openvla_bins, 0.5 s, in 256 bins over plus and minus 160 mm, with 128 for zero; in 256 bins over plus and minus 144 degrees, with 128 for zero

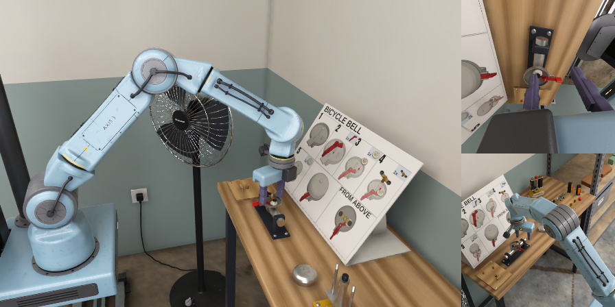R 127 106 961, -2 89 45, -81 25 -53, 48. Camera 642, 1 -89 -45

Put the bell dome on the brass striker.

137 179 84 128 90 109 237
